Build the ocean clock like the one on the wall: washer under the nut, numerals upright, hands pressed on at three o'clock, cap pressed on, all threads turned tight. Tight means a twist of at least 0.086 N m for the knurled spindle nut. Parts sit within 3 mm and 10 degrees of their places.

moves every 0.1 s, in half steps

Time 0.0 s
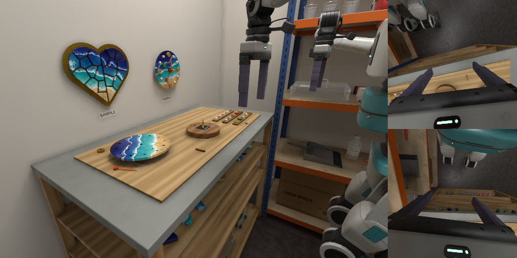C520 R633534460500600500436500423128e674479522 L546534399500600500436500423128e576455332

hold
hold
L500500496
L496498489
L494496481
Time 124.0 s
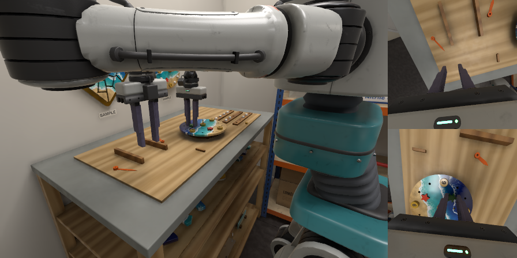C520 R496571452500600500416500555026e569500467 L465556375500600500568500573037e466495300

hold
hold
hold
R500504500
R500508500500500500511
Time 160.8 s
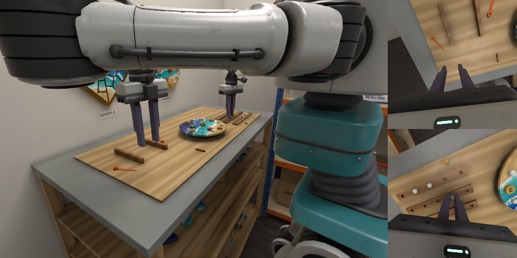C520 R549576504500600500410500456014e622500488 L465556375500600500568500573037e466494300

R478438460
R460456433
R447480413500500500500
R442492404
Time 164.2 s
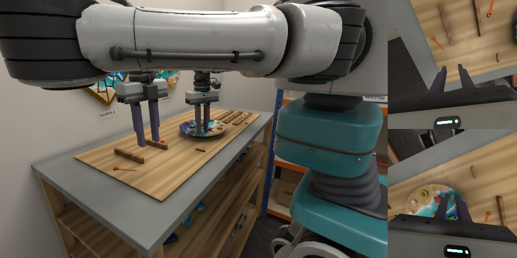C520 R507573435500600500410500456024e573500471 L465556375500600500568500573037e466495300

R500486500
R502472503500502500500
R515458519500510500500
R531454535500520500503
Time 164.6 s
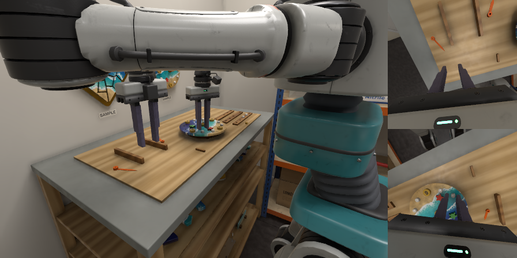C520 R508567437500600500409500458024e575498472 L465556375500600500568500573037e466495300

R544472554500530500500
R553494562500536500500
R558506566499538498500
R558508566499538498500
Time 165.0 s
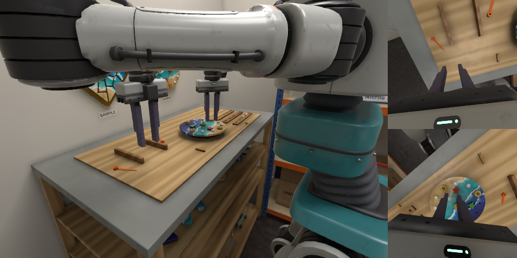C520 R518564448499600500402500479027e588496480 L465556375500600500568500573037e466495300

R556506567500538500500
R556506567500538500500
R556506567499538498500
R556506567501538497500e567496518
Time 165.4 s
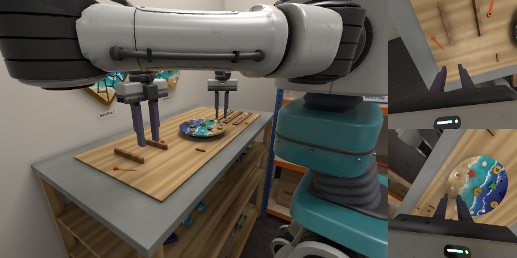C520 R530565462499600500400499508027e604497486 L465556375500600500568500573037e466495300

R556506567502538499500e567494513
R556504567500538500500
R556506567500538500500
R558506566500538500500
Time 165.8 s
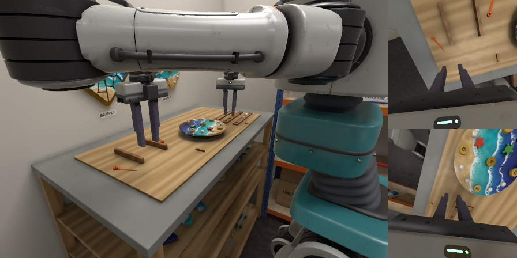C520 R544567479499600500408500539027e619497488 L465556375500600500568500573037e466495300

R558506566500538500500
R556506567502538499500
R556506567501538497500
R556506567499538498500
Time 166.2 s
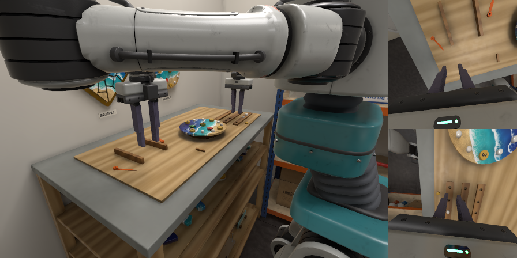C520 R557568493500600500423500564027e632498487 L465556375500600500568500573037e466495300

R556508567500538500500
R554514564502536499500
R540528547502526499500
R522542527500514500500
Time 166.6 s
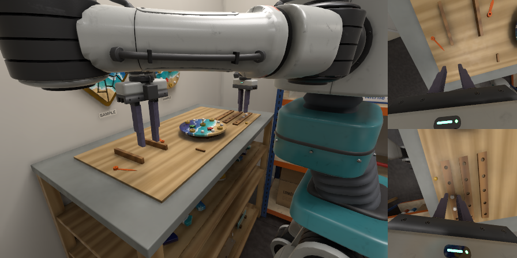C520 R568571506500600500442500581027e640499486 L465556375500600500568500573037e466495300

R509532511500506500500
hold
hold
hold
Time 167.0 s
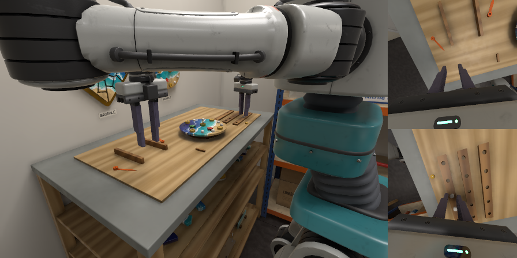C520 R569576507500600500444500583027e640500485 L465556375500600500568500573037e466495300

hold
R499512498e498494501
R501522497500500500473
R501518497
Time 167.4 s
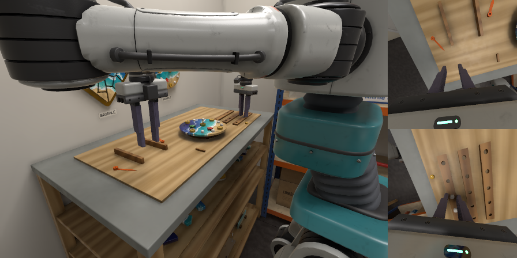C520 R569577507500600500444500583027e640500486 L465556375500600500568500573037e466495300

hold
hold
R498498501
R500482500
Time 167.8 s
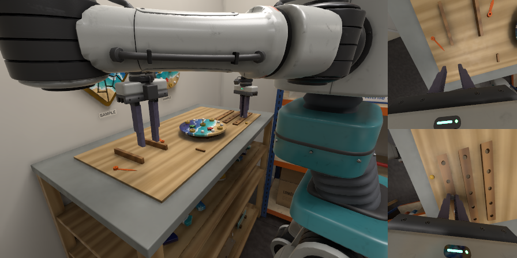C520 R569579507500600500444500583013e640500486 L465556375500600500568500573037e466495300

R497464499
R485446490
R470438475
R447454458
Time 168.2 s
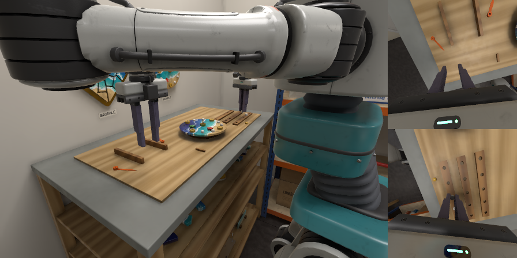C520 R566568504500600500444500583013e639497486 L465556375500600500568500573037e466495300

R428476444
R419488440
R418490438
R419490437
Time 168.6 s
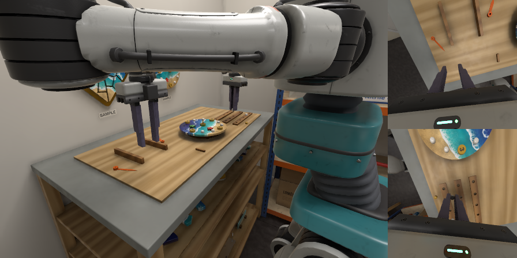C520 R549564492500600500444500583013e624496488 L465556375500600500568500573037e466495300

R419490437e422492495
R418490438e417490491
R419488440e419490486
R420488439
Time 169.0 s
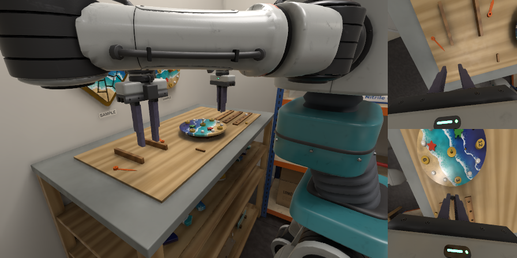C520 R531562479501600500444500583013e605494486 L465556375500600500568500573037e466495300

R420490439
R418488438
R418490438
R419490437
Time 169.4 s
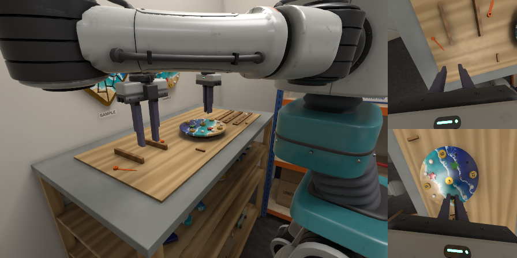C520 R513559466501600500444501583013e587494479 L465556375500600500568500573037e466495300

R420488439
R419488440
R421494441
R433522450
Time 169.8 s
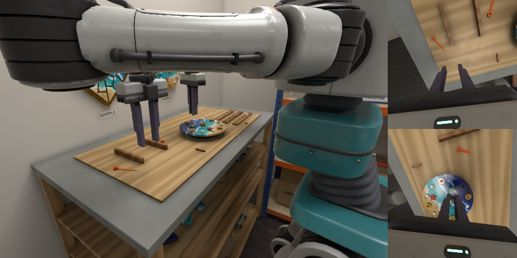C520 R498557454501600500444501583013e569493467 L465556375500600500568500573037e466495300

R449548462
R473560481
R490554494
R498532501
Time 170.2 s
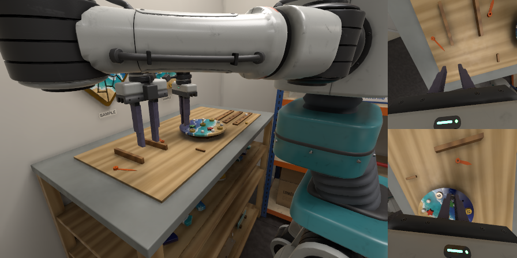C520 R489567447501600500444500583013e562498460 L465556375500600500568500573037e466495300

R500512500
hold
hold
hold
R503500501
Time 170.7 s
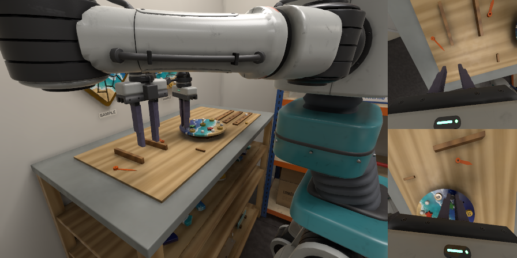C520 R488570447500600500444500583013e562499460 L465556375500600500568500573037e466495300

R504502503
R502506503
R501510502
R500508500
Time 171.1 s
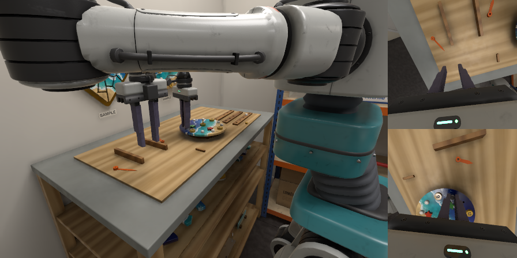C520 R489571448500600500444500583013e563500461 L465556375500600500568500573037e466495300

hold
hold
hold
R501504502
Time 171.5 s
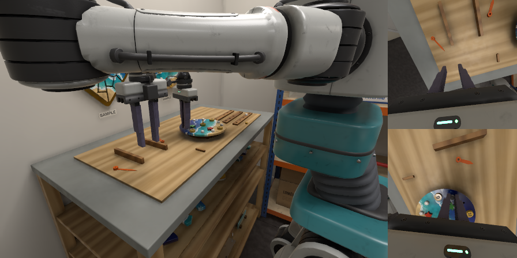C520 R489571447500600500444500583013e563500461 L465556375500600500568500573037e466495300

R501508502500500500510
hold
hold
hold
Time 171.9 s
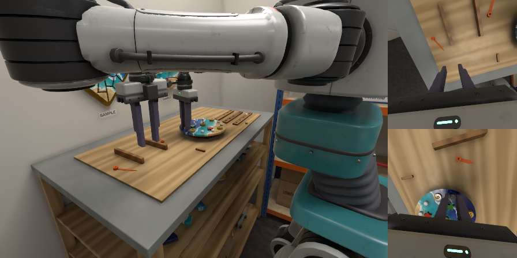C520 R489573448500600500444500583023e563500461 L465556375500600500568500573037e466495300

hold
R499486498
R500468500
R506442506500502500500
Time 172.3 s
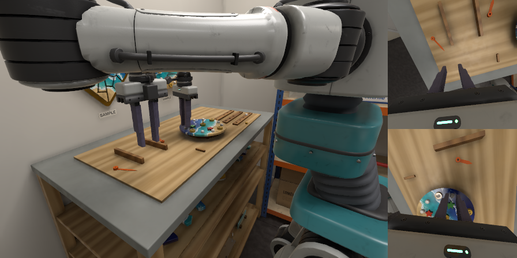C520 R489568448500600500444500583023e563499461 L465556375500600500568500573037e466495300

R520428516500506500503
R546448538500510500500
R572484559500514500500
R584506568499518498500
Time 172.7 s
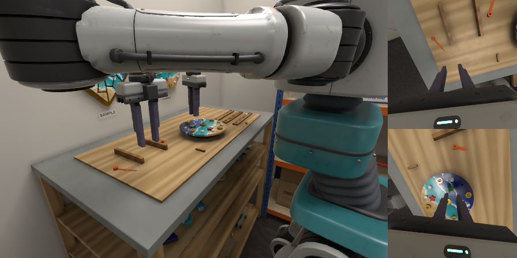C520 R498559455499600500450499587026e573494470 L465556375500600500568500573037e466495300

R585510570499520498500
R585512570499518498500
R585512570499518498500
R585512570499518498500
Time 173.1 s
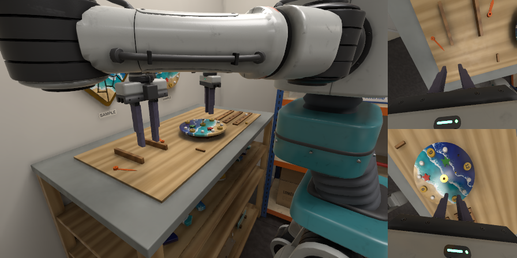C520 R519562472500600500465500594026e592495482 L465556375500600500568500573037e466495300

R585510570500518500500
R585510570502518499500
R585510570501518497500
R584512568499518498500e579500511
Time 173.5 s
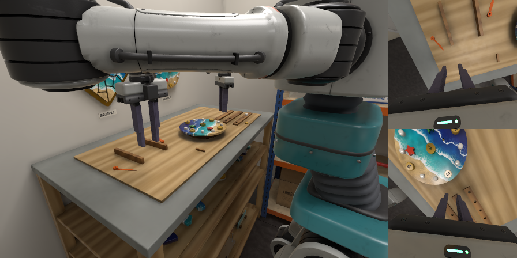C520 R538564487500600500478500597026e611496487 L465556375500600500568500573037e466495300

R582512569499518498500e579498506
R583512571500518500500e576500501
R585512570500518500500
R585510570500518500500
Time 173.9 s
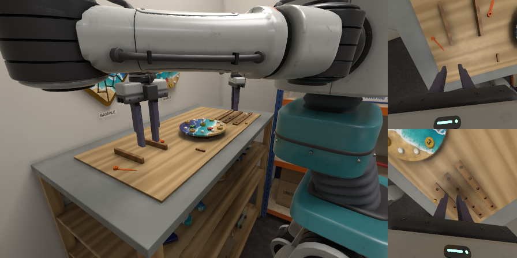C520 R557567502499600500491500600026e629497488 L465556375500600500568500573037e466495300

R585510570501518497500
R582512569501518497500
R577518565500518500500
R556532547500512500500
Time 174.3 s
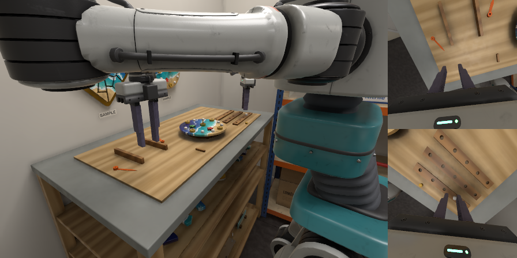C520 R574570516499600500505501600026e641498485 L465556375500600500568500573037e466495300

R530542525502506499500
R509530509
R502512503
hold
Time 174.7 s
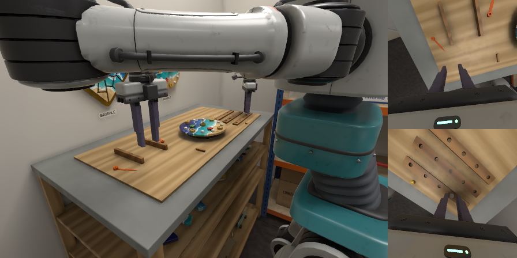C520 R576575518500600500506500600026e643499485 L465556375500600500568500573037e466495300

hold
R498512497
R500522496500500500474
R501518497
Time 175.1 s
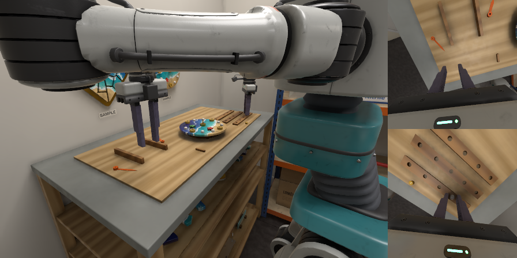C520 R576578518500600500506500600026e643500485 L465556375500600500568500573037e466495300

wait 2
R500500500
hold
R500498500
R500482500
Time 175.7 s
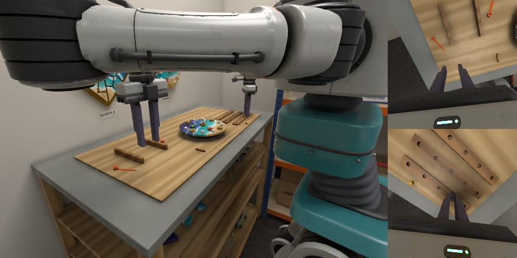C520 R576578518500600500506500600014e643500485 L465556375500600500568500573037e466495300

R496464497
R478452485
R456448470e473482508
R431462454e454482512
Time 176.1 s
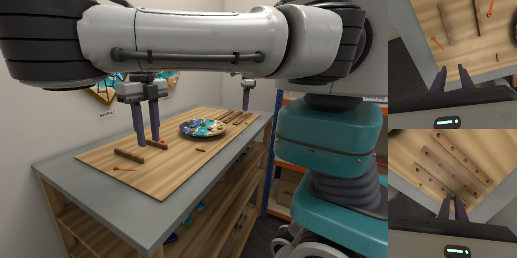C520 R571569514500600500506500600014e641498485 L465556375500600500568500573037e466495300

R415484442
R408496437
R408498437
R408496437
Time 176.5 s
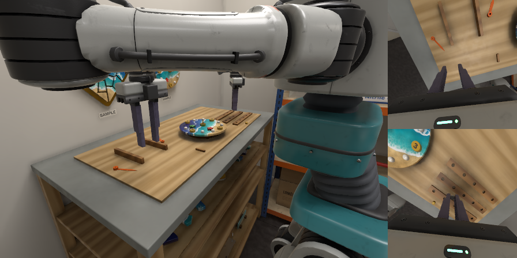C520 R554567503501600501506499600014e625497488 L465556375500600500568500573037e466495300

R406494438
R406494438
R408496437
R408496437
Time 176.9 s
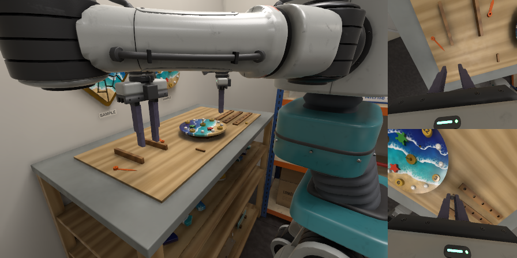C520 R532566488501600500506500600014e606497486 L465556375500600500568500573037e466495300

R408496437e410494474
R408494437e410492466
R407494440e410494458
R409496439
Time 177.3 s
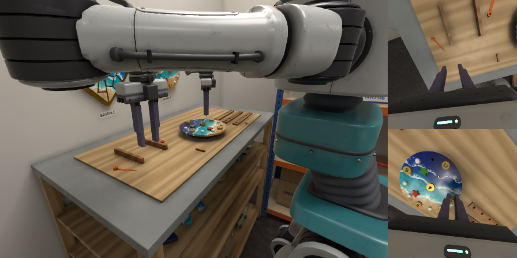C520 R511565475501600500506500600014e586496479 L465556375500600500568500573037e466495300

R408496437
R406496438
R412502441
R437520457
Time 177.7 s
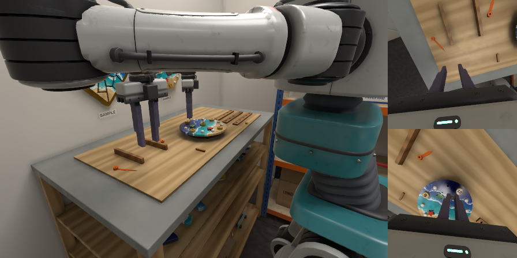C520 R491564461501600500506500600014e566496464 L465556375500600500568500573037e466495300

R465538478
R485530494
R496512500
hold
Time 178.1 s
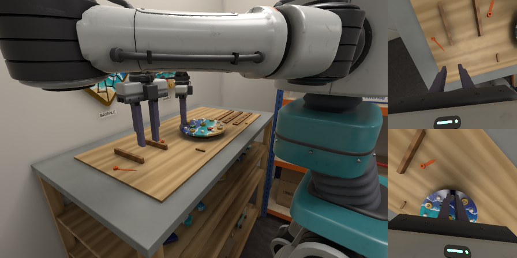C520 R486569459500600500506500600014e561499459 L465556375500600500568500573037e466495300

hold
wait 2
R502502499
R502504499
R500508500
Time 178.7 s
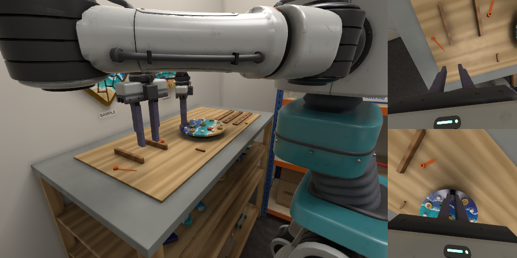C520 R487570458500600500506500600014e562499459 L465556375500600500568500573037e466495300

R500510500
R500508500
hold
hold
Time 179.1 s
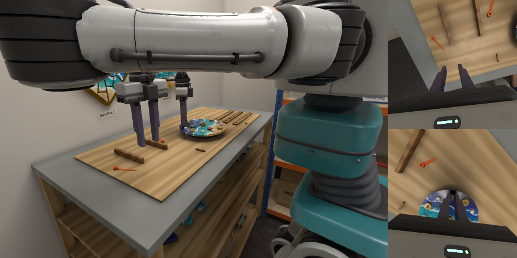C520 R487571458500600500506500600014e562500459 L465556375500600500568500573037e466495300

hold
R500504500
R500508500500500500510
hold
hold
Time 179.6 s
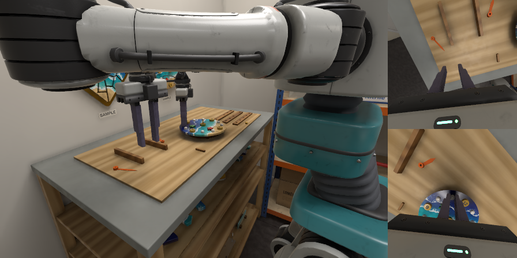C520 R487572458500600500506500600014e562500459 L465556375500600500568500573037e466495300

hold
hold
hold
R500498500 L500502504500498500500
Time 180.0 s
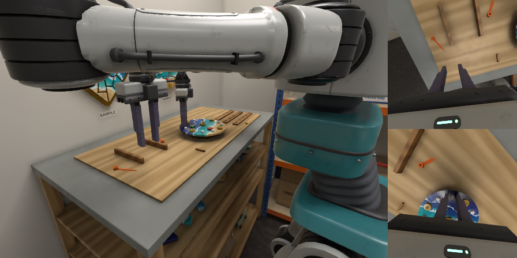C520 R487572458500600500506500600024e562500459 L465556375500600500568500573037e466495300

R500486500 L500508532500490500500
R504470503 L498518563500478500490
R518454513 L498524586500470500500e485502584
R539446524 L499528601500466500500e487504599
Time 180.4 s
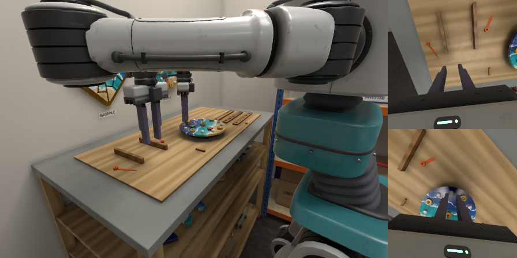C520 R488567459500600501506499600024e563497462 L465560386500600500557500582037e464495311

R561456539 L498528607500462500500e494508604
R580476549 L499530608501462502500e503508604
R587484554 L497528609501462502500
R587486554 L497528609501462502500
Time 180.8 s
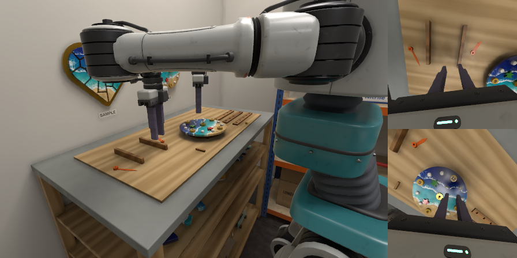C520 R504560469499600501506499600024e579494475 L465566410501600499532501595037e465497335

R587486554 L498532607503464501500
R587486554 L498536599504466503500
R589484553 L498544570502476503500
R589484553 L497548536501488502500
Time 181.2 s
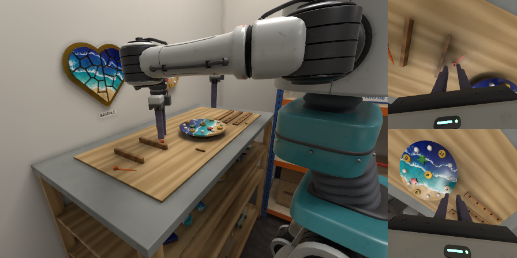C520 R526556482499600501506499600024e599493484 L465576430500600499508501600027e472502356

R587484554 L496532514503494501500
R586486555 L497512504503498501500
R587486554
R587486554
